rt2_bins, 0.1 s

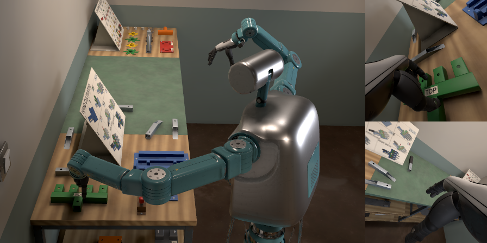R 417 -385 302, 0 0 -100, 100 0 0, 96, tips 15 -12 123, 21 106 124, 4 106 125. L 610 426 56, 0 0 -100, -77 64 0, 34, tips 15 -14 124, 15 -80 126, 6 -44 74. Base. Camera -274 1461 1137, 37 -78 -50, -89 -45 5

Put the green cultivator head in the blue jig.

0 128 128 128 128 128 128 0 128 128 128 128 128 128 128 128 128 128 128 123 128 128 128 167 128 128 128 128 128 128 128 128 128 128 128 128
